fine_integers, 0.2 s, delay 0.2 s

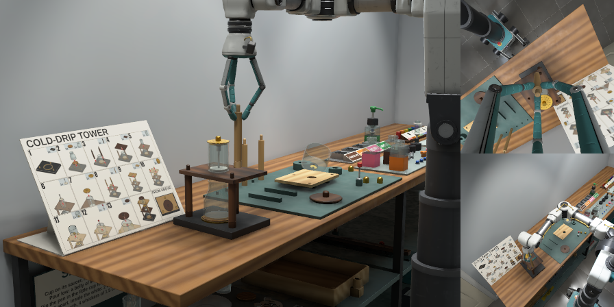R 498 86 311, 1 2 -100, 97 26 2, 14, tips 0 -13 199, 12 7 199, -11 7 199. Base. Camera -185 1524 518, 43 -88 -19, -90 -44 0
49850,8579,31110,19138,24901,344,1398,0,-1322,19869,1153,736,19903,-1107,728,19931,0,0,0

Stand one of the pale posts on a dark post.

51055,9631,28818,19124,24882,46,0,0,304,19336,-1404,-495,18804,1322,-678,18819,-2,4,-1
